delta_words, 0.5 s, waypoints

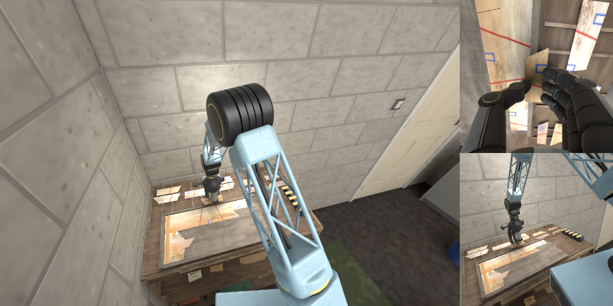R -95 798 620, -2 100 3, -28 -3 96, 20, tips 0 -23 176, 30 21 178, 0 21 178, -30 21 178. Base. Camera 886, 0 61 79, 100 0 0

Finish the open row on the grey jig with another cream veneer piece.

R right 159 down 17 near 43 tipaway 3 cw 1 close 15t500505498i500498499m500498500r500498499 B500500500
